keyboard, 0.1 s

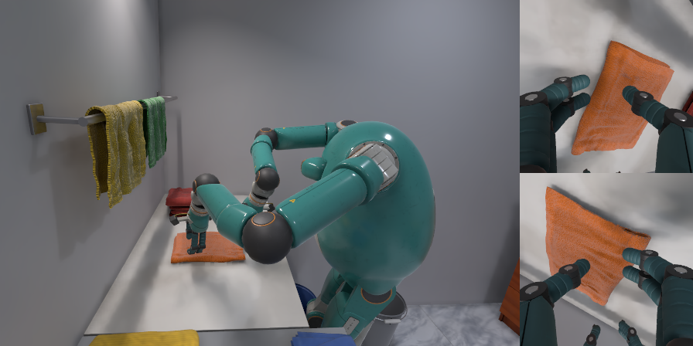R -36 484 879, -33 92 22, 46 36 -81, 37, tips 0 -27 145, 12 26 147, -12 26 147. L -185 482 797, -25 92 31, -43 -39 81, 36, tips 0 27 146, 12 -26 147, -12 -26 146. Base. Camera 1356, 2 29 96, 100 -6 0

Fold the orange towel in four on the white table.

R> w8 q4 l1 L> d8 w1 q3 l1
